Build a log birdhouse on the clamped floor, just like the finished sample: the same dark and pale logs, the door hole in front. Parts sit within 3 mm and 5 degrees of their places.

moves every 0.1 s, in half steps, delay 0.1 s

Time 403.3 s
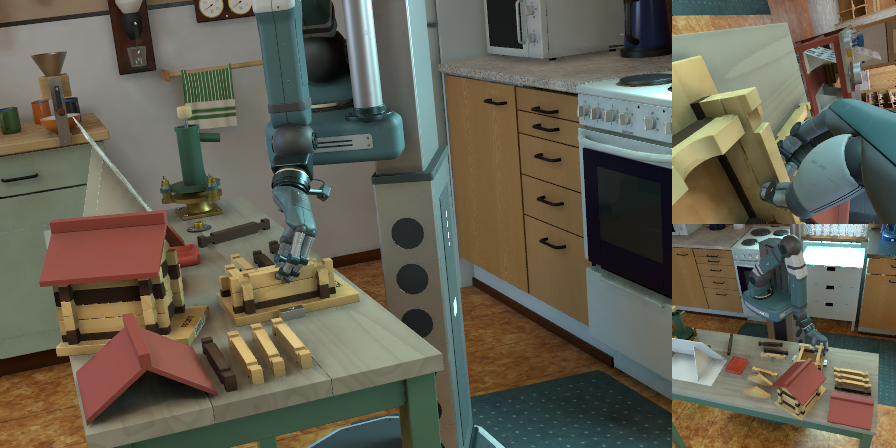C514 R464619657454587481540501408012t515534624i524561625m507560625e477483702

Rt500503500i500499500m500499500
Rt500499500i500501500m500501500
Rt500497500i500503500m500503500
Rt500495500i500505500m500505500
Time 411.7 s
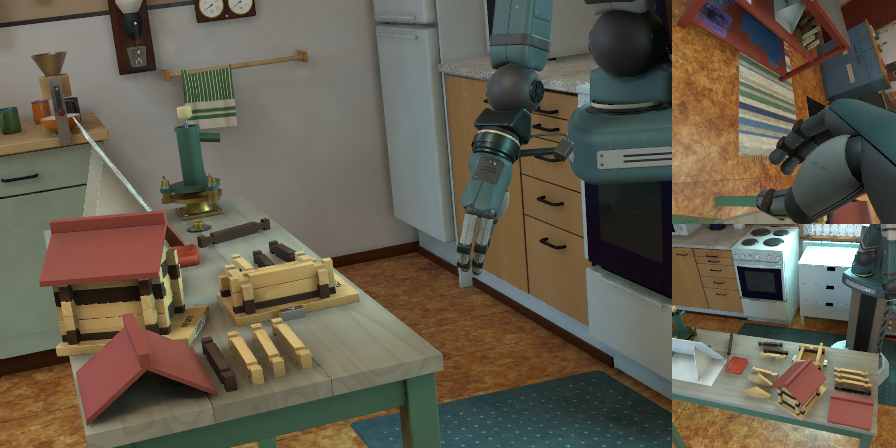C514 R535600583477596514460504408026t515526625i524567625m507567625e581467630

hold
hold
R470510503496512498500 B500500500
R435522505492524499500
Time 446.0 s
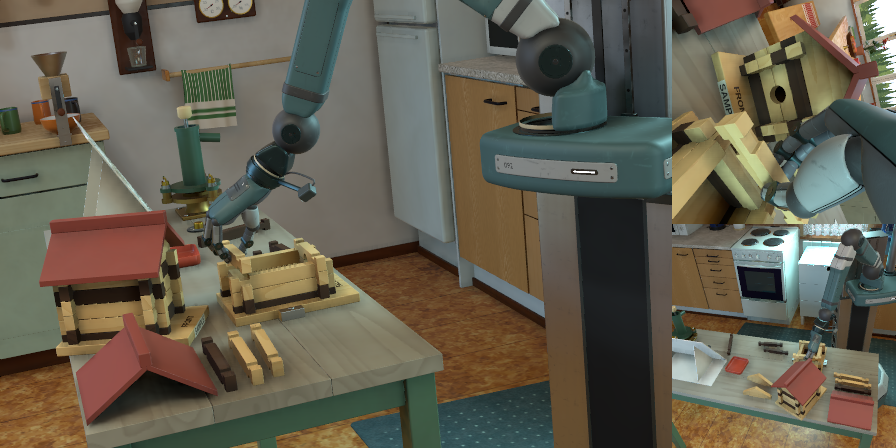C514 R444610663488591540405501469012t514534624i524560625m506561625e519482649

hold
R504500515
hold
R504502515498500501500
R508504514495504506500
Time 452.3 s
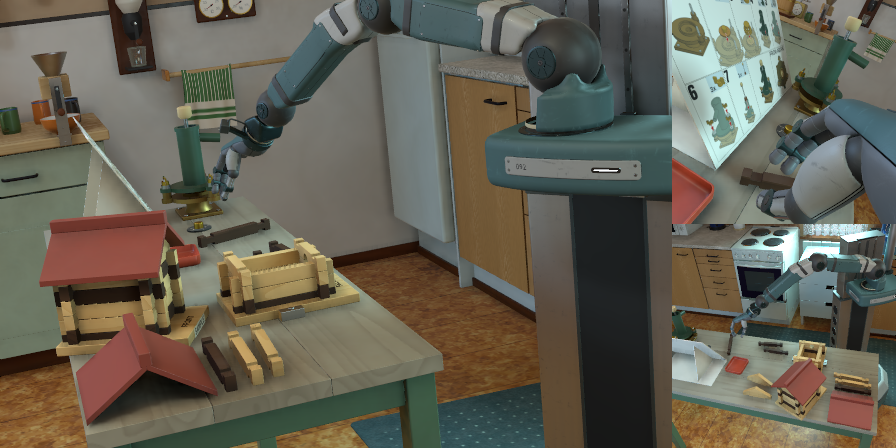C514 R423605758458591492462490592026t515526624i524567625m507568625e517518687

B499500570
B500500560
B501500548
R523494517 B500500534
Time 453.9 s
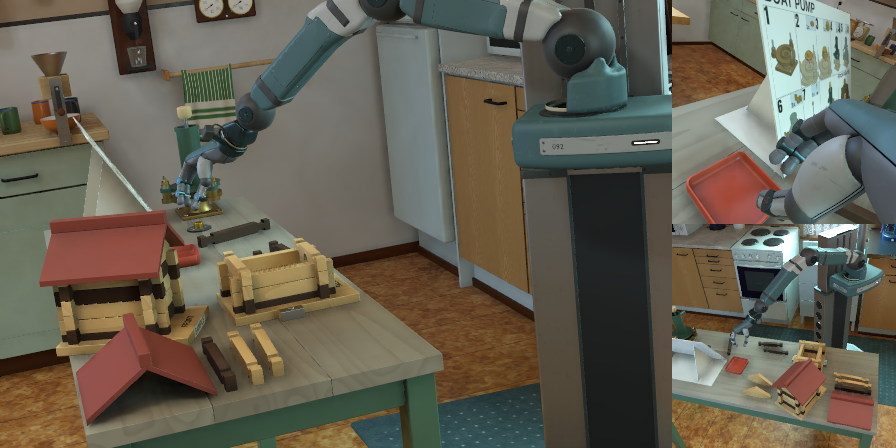C514 R417605756462591483441490580026t515526624i524567625m507568625e530513715

B440500500
B446500503
B456500502
B467500501
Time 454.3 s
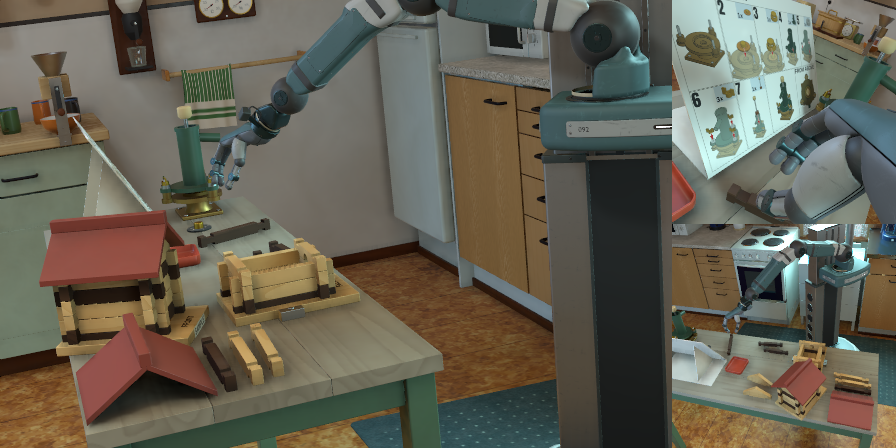C514 R429604781461590482441490580026t515526624i524567625m507568625e537518737

B478500500
B490500500
hold
hold
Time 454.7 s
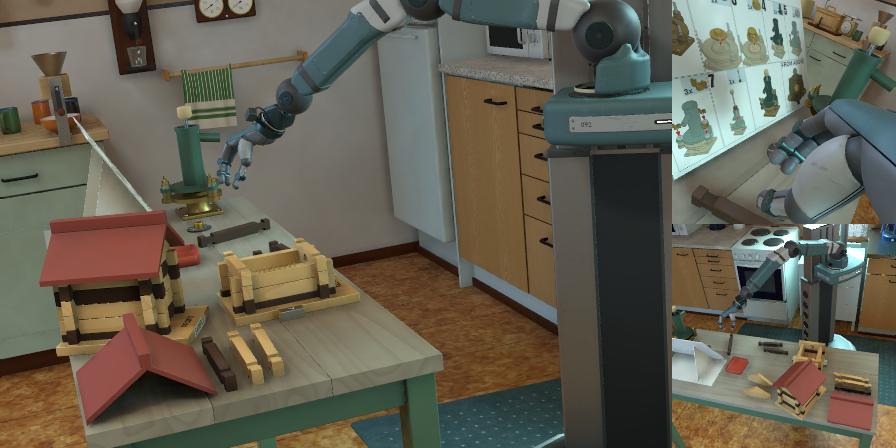C514 R431605788461591482440490580026t515526624i524567625m507568625e539519742

hold
hold
hold
R497538502
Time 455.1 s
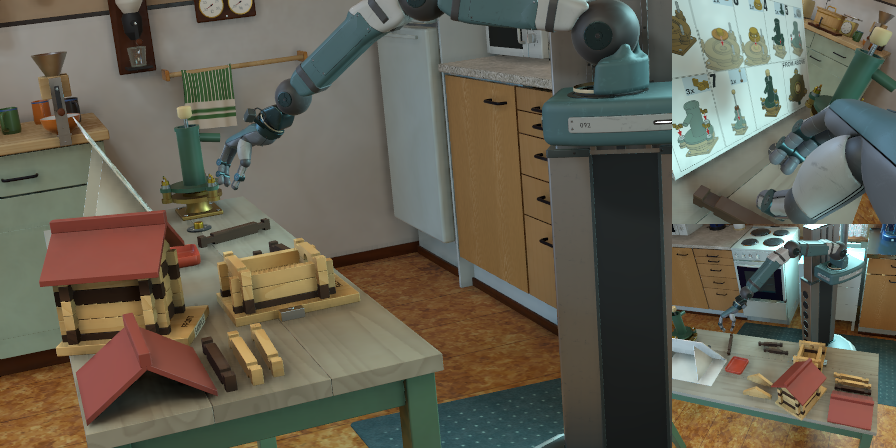C514 R431605788461591482441490580026t515526624i524567625m507568625e539519742

R498572504
R496596505499502498500
R495598506t500506500i500495500m500495500
R498588504
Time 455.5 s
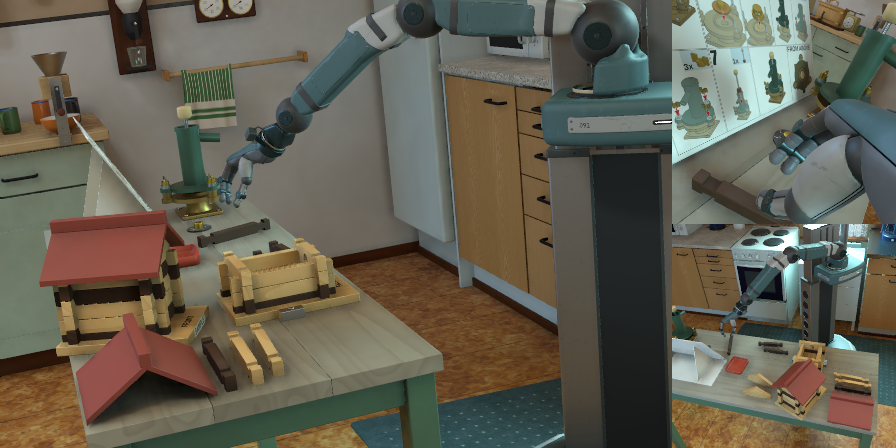C514 R430620789462591482441492580026t515526624i524567625m507567625e536533744

R500570503i500495500m500495500
R500540500t500504500i500495500m500495500
Rt500504500i500495500m500495500
Rt500499500i500499500m500495500
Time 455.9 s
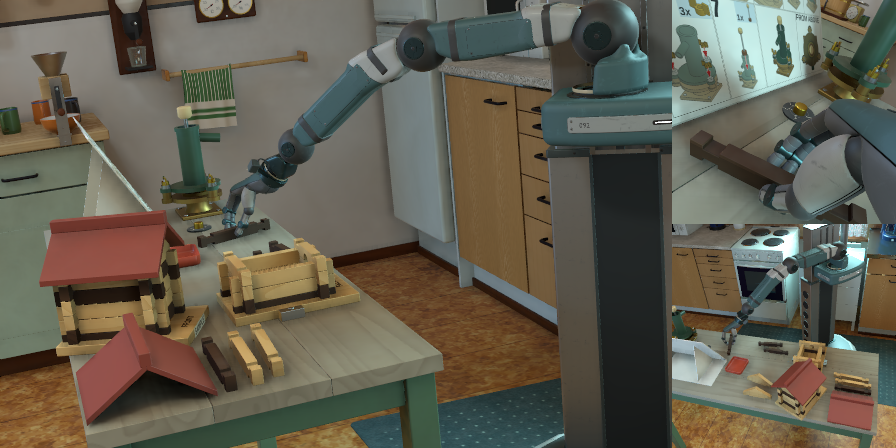C514 R430632789462591482441491580014t515532624i524561626m507561625e536542744

Rt500503499i500498499m500499499
Rt501508498i499497499m500498499
Rt501512497i499495499m499497498
Rt501511497
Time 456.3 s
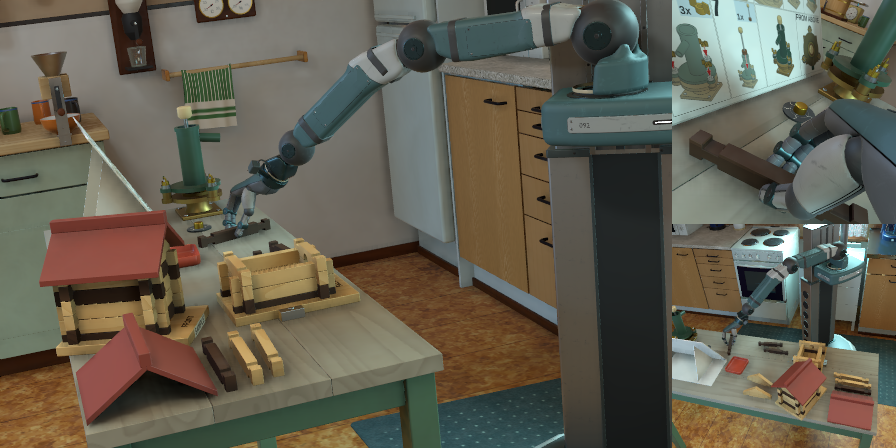C514 R430632789462591482441491580012t515533624i524560626m507560625e536542744

Rt501511497i499494498m499495498
hold
R499502496498500501500
R501504492m500495498
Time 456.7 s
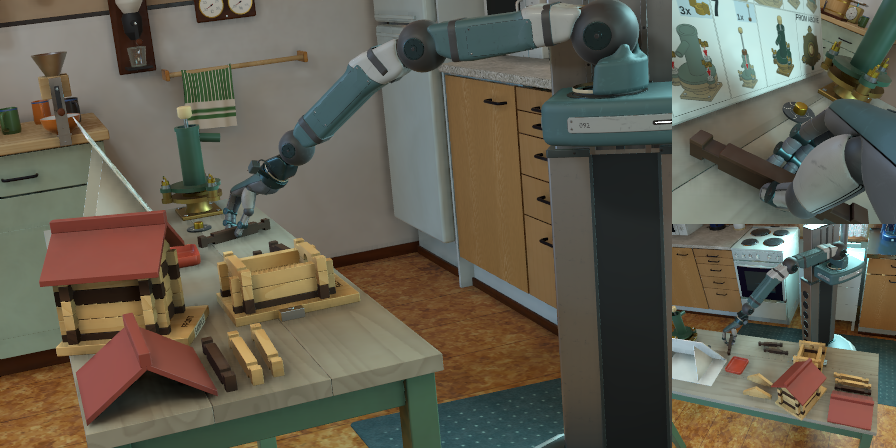C514 R430632789462590482441491580012t515533624i523560626m506560625e536542744

R501504492
R501504494
hold
hold
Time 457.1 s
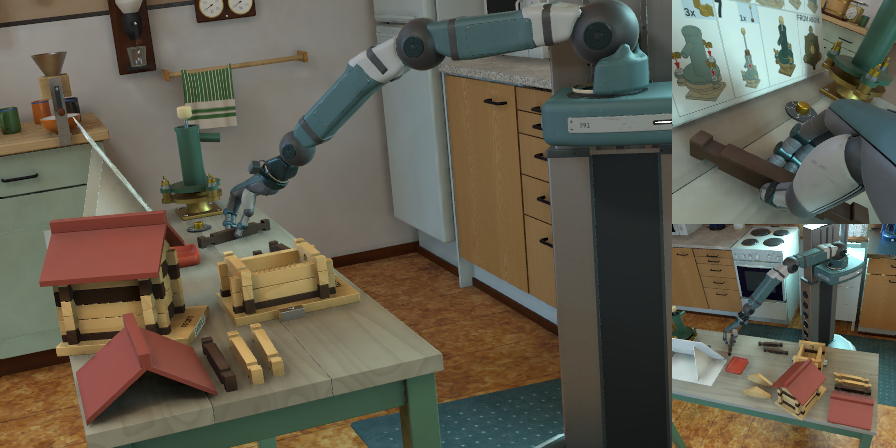C514 R430632788461590481441491580012t515533624i523560626m506560625e536541743

R506480498
R518454497499502498500
R544432494496504498500
R573430489494506495500
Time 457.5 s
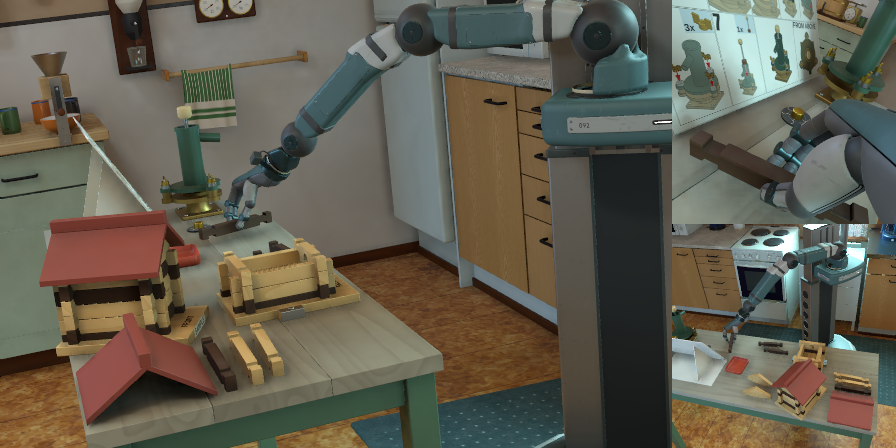C514 R434624787462590481442493581012t515533624i523560625m506560625e537528743

R591430483491508492500
R598436477490510490500
R602438474490510490500
R600440473491510492500
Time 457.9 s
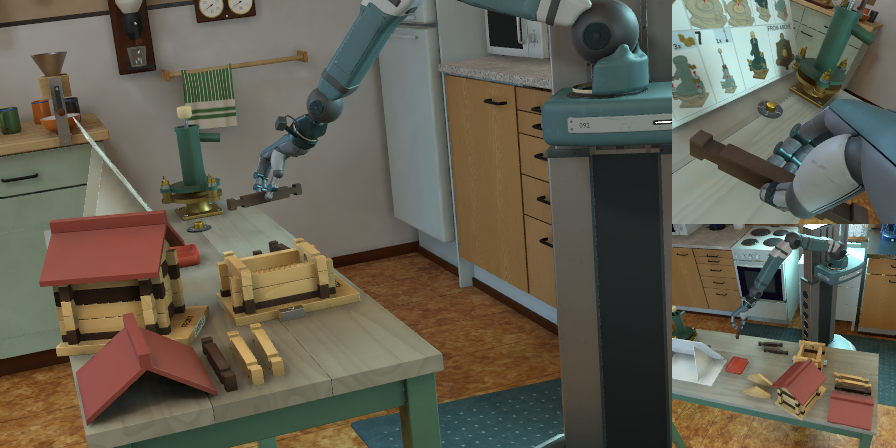C514 R454609783464591477448501585012t515533624i523560625m506560625e546502742

R598440470491508492500
R592444469491508492500
R579454474491508492500
R561466481492506493500
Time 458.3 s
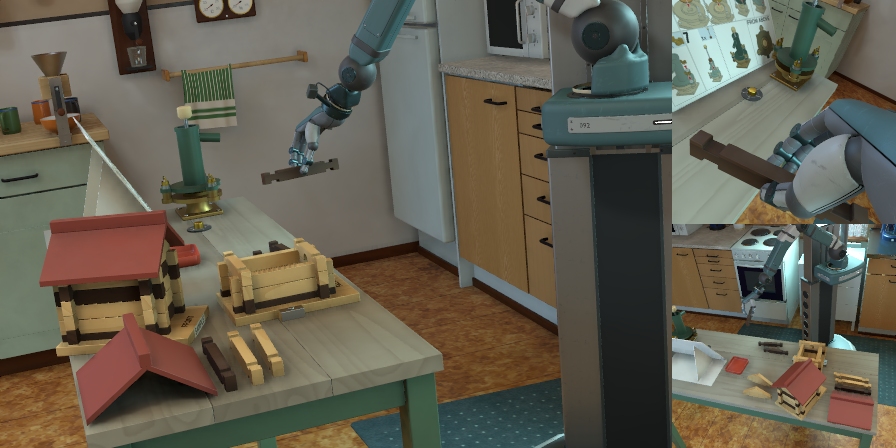C514 R474597777467591474453508588012t515533624i523560625m506560625e558484737

R531482488
R509494495
R500502500499500498500
R500502500
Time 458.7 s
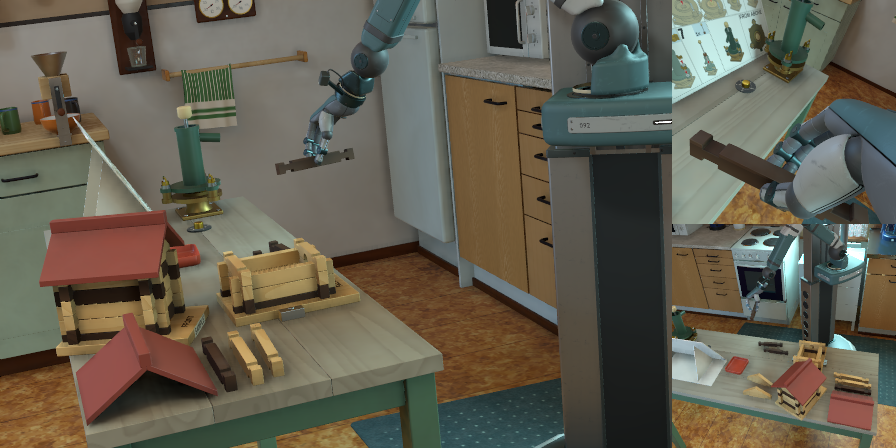C514 R478595775468591473455510588012t515533624i523560625m506560625e561480735

B500500501
B505500508
B515500521
R498502497 B526501536
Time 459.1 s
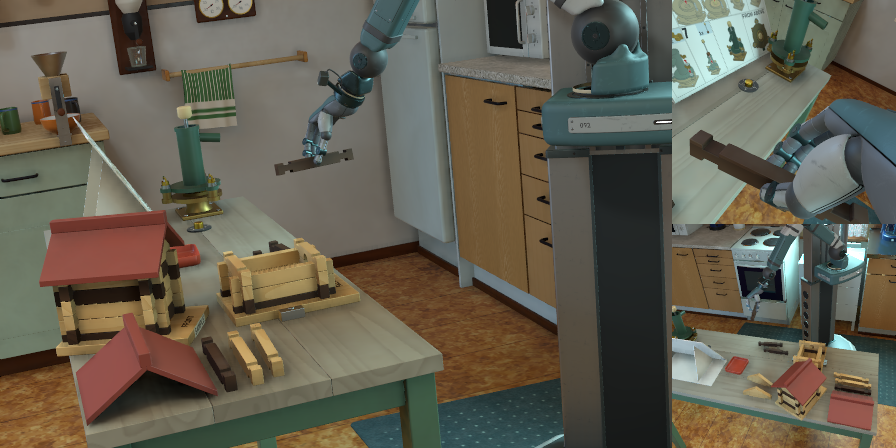C514 R476595770469591472452511587012t515533624i523560625m506560625e560480731

R498502494 B535502549
R499502496 B542502559
B548503566
B552503572
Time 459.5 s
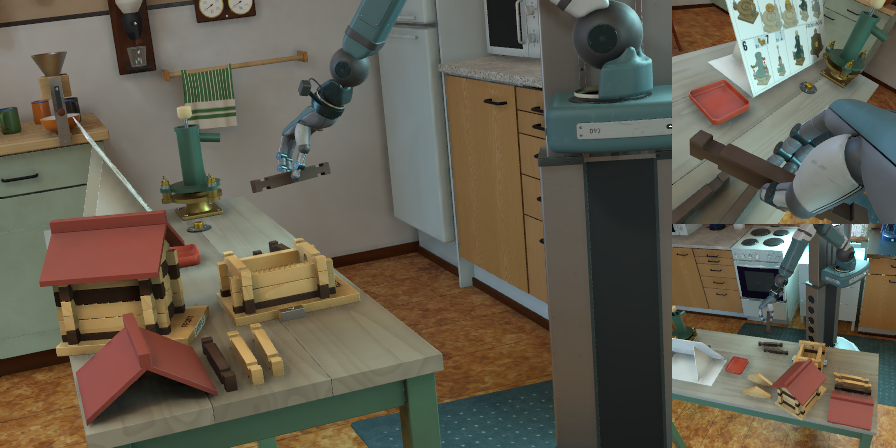C514 R464595728474591467438511578012t515533624i523560625m506560625e553480705

B554504574
B552504572
B548503567
B543502558
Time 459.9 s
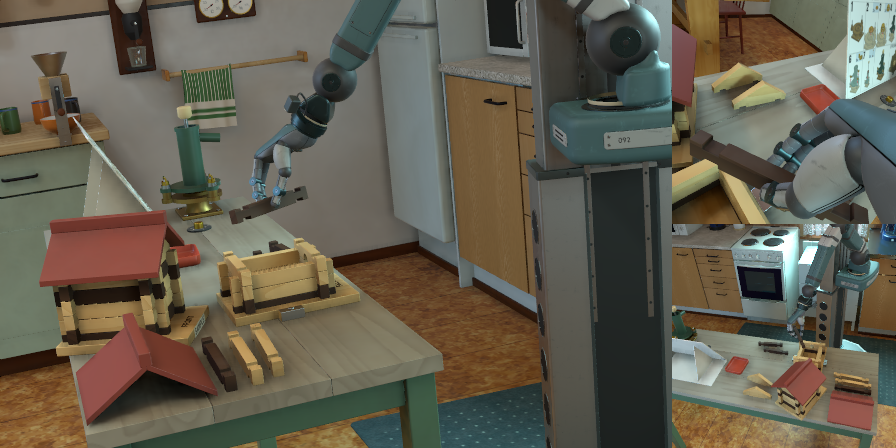C514 R460595674482591462423511563012t515533624i523560625m506560625e552480671

B536502549
Rt500511497 B527501538
B516501523
R499502506 B507500507
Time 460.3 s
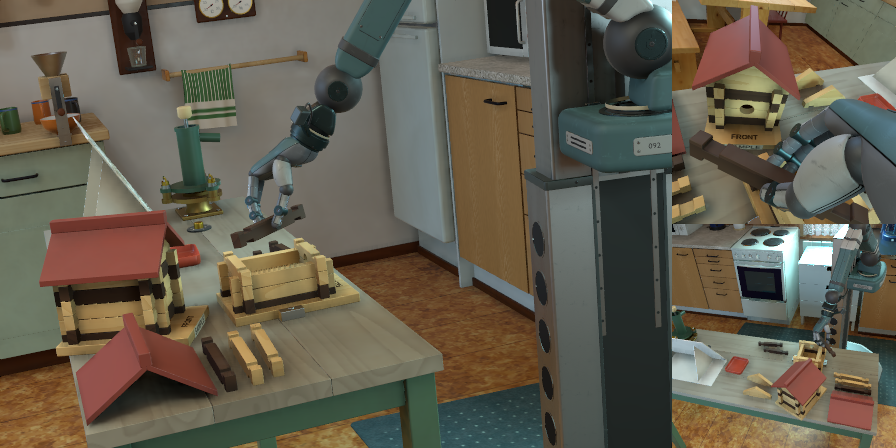C514 R462595645486591461416510554012t514533624i523560625m506560625e554480652

B507500492
B516500476
R500500497 B528499462
B537499448
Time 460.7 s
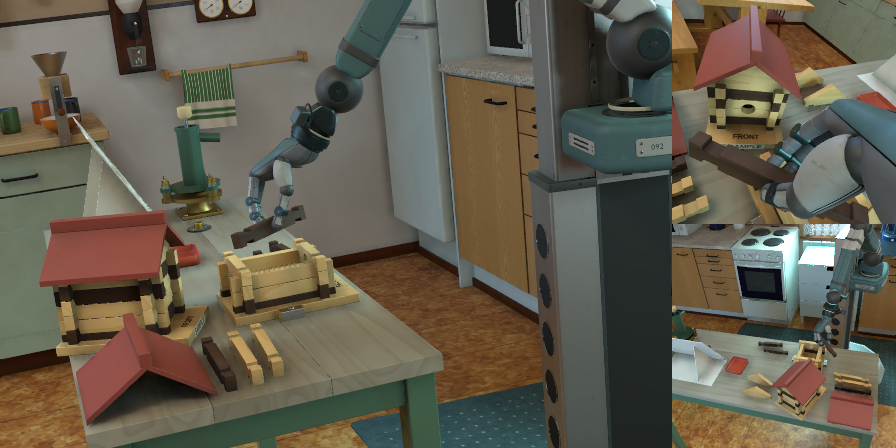C514 R462595648484591461420511559012t514533624i523560625m506560625e554480649

R501502502 B545498437
B550497429
R500502500 B553497425
B554496425
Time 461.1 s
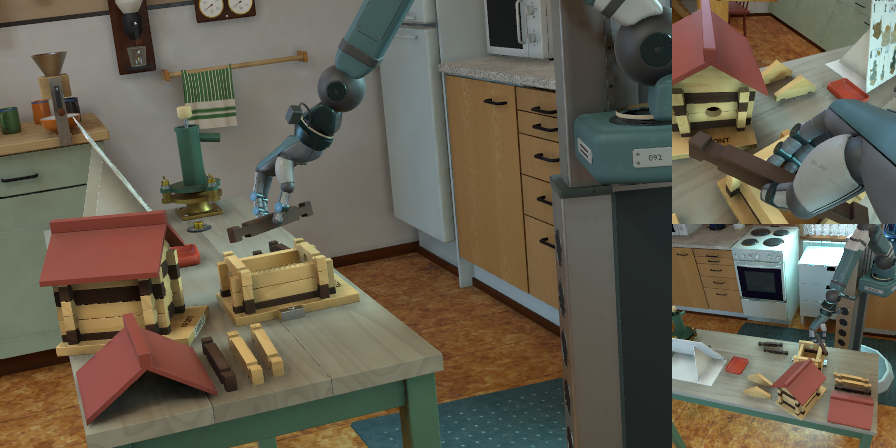C514 R462595657477591466433510573012t514533624i523560625m506560625e553480640

B553496425
B549497431
B544497441
R512496509498500501500 B535498452
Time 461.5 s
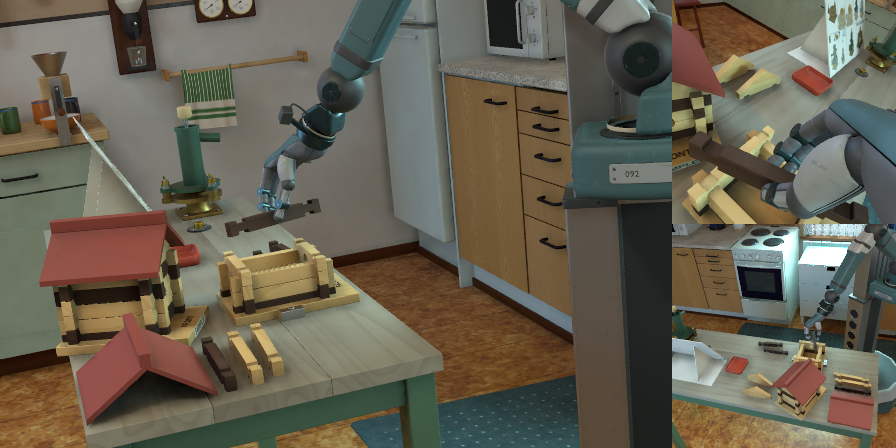C514 R462596665471591472449510586012t514533624i523560625m506560625e551479631

B526499465
R526492518 B515499480
R521496517
R512502516
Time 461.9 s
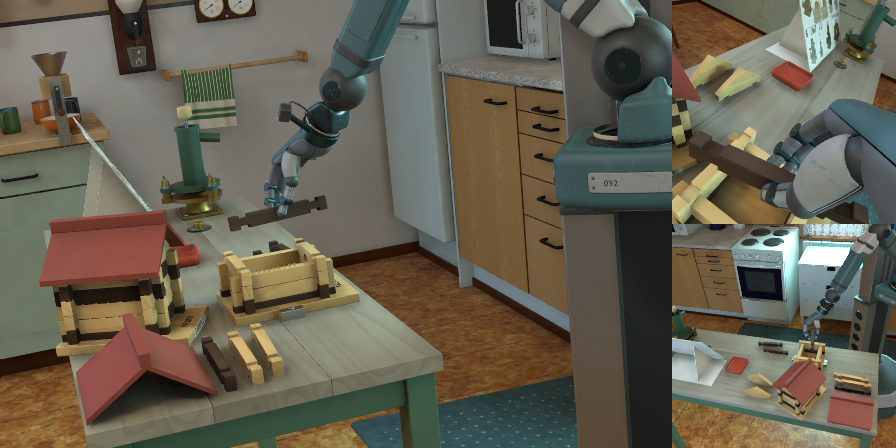C514 R465595667468591474456510589012t514533624i523560625m506560625e551478627

hold
hold
hold
hold
